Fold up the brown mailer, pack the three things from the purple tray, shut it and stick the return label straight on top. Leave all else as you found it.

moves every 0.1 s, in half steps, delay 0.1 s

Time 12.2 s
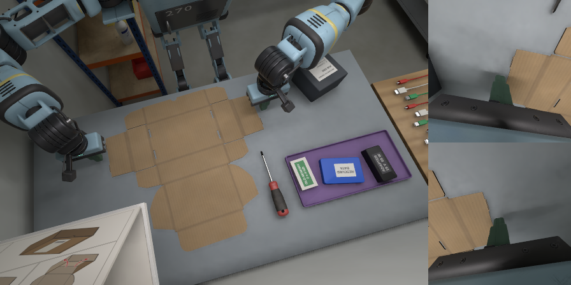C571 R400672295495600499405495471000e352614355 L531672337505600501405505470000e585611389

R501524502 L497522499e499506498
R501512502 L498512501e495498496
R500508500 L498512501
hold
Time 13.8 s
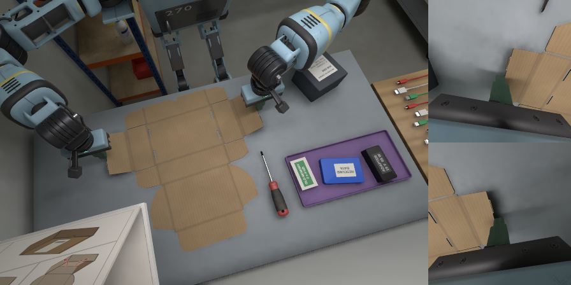C571 R404668297494600498405493471000e354612353 L526668336506600502405507469000e581608386

R525480505 L476480492e484484489
R506494498 L495492496e498492501
R489504486 L516502495
R495498463 L525498472
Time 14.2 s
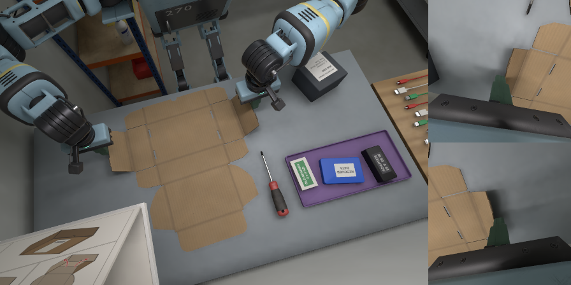C571 R408663298494600498405494470000e355610352 L523663335506600502405506470000e578606385

R516490440 L522492441
R537496431 L507498422500500500500
R552506436 L492506417
R561518447 L478518424
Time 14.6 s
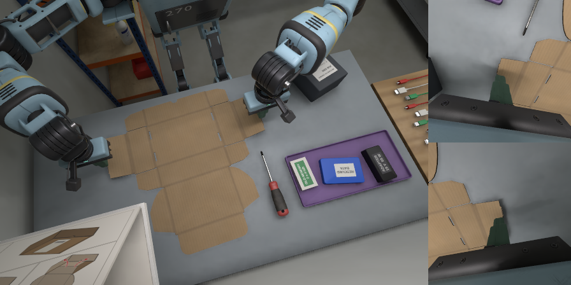C571 R411662287495600499405495470000e363610346 L527662324505600502405505469000e574607382

R561526458498500501500 L471526433
R548524472 L475524450
R533516481 L483516466
R516506492 L492508484
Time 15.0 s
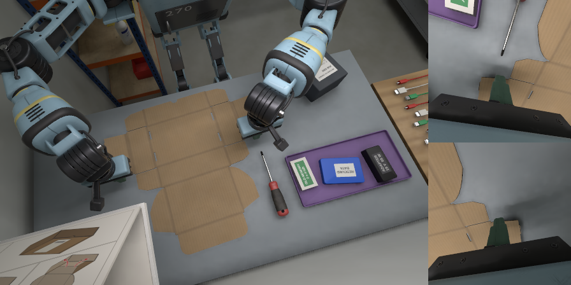C571 R423667277495600499405495470000e377611338 L522667309505600502405505470000e560611374

L497504495
hold
hold
R502510496 L500510496e493496497
